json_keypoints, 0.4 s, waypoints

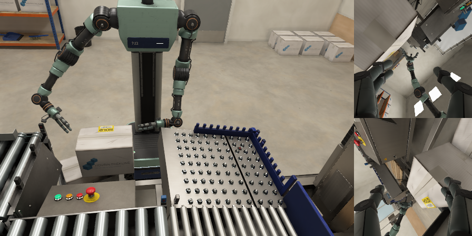R 256 -499 615, 51 66 -55, -56 -23 -80, 123, tips 0 -70 147, 12 72 147, -12 68 148. L 255 -57 595, 14 -99 -1, 67 9 74, 84, tips 0 52 145, 12 -50 147, -12 -50 147. Camera 1452 -63 1613, -77 15 -62, 14 99 7
{"right": {"points": [194.7, -578.6, 680.9, 295.8, -482.5, 672.3, 215.9, -515.3, 558.1], "thumb": [0.0, -70.0, 146.7], "index": [11.5, 72.1, 146.8], "middle": [-11.5, 68.4, 147.6]}, "left": {"points": [238.0, 61.4, 596.1, 289.9, -52.9, 633.3, 219.7, -62.0, 556.4], "thumb": [0.0, 51.5, 145.2], "index": [11.5, -49.8, 146.5], "middle": [-11.5, -50.3, 147.0]}}

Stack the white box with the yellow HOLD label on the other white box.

{"right": {"points": [229.0, -561.6, 709.6, 304.2, -443.4, 699.4, 214.7, -486.0, 592.1], "thumb": [0.0, -75.0, 145.6], "index": [11.5, 74.3, 146.7], "middle": [-11.5, 73.7, 146.4]}, "left": {"points": [212.9, 105.9, 591.2, 276.0, -3.3, 626.5, 198.7, -20.0, 557.9], "thumb": [0.0, 52.0, 145.1], "index": [11.5, -50.1, 146.5], "middle": [-11.5, -50.2, 147.1]}}
